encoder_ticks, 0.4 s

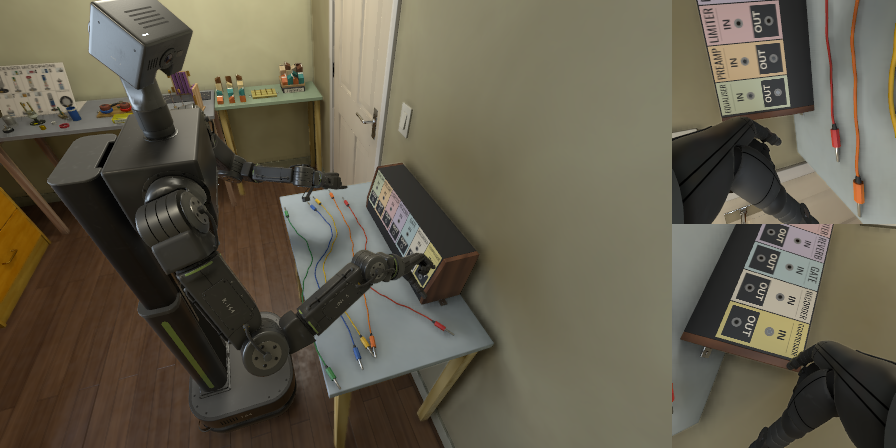R joints 18 33 -19 101 9 -44 -35, 624 -287 185, 65 -53 -55, 67 74 7, 61, tips 13 -11 103, 13 89 104, 5 37 63, -9 33 56, -18 32 51. L joints 11 34 -31 110 -18 -71 2, 525 284 118, 29 71 -64, -93 38 0, 61, tips 13 11 103, 13 -89 104, 5 -36 63, -8 -33 56, -18 -32 50. Torso joints 812. Base. Camera 238 -688 851, 21 70 -68, 96 -28 1
2252,2418,1828,3198,2146,1545,1654,61,13,-11,103,13,89,104,5,37,63,-9,33,56,-18,32,51,2170,2430,1691,3303,1845,1245,2075,61,13,11,103,13,-89,104,5,-36,63,-8,-33,56,-18,-32,50,812,0,0,2048

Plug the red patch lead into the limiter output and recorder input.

2287,2456,1771,3203,2170,1443,1734,61,13,-10,103,14,89,104,5,36,63,-9,33,56,-18,32,51,2170,2431,1691,3304,1845,1244,2075,61,13,10,103,13,-89,104,5,-36,63,-9,-33,56,-18,-33,50,811,0,0,2048
